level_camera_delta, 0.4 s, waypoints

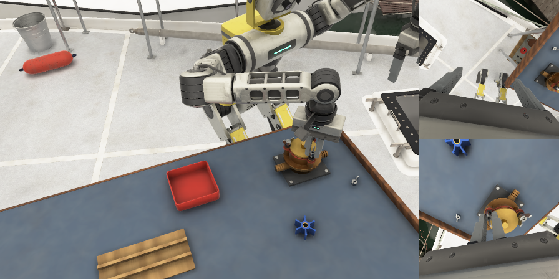R 209 695 608, 0 100 0, -90 0 44, 13. L 488 601 804, 0 100 0, -83 0 -56, 110. Base. Camera 1642, -6 72 69, 100 8 0

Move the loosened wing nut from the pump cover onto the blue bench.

R498488498500500500487 L500500500 B500500500
